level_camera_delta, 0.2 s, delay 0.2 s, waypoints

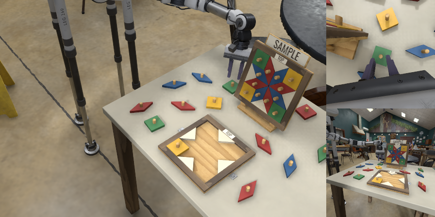R 275 1061 1228, -13 93 -36, -94 0 35, 30. Base. Camera 1921, -1 71 70, 100 2 0

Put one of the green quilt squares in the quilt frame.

R495515495501500500500
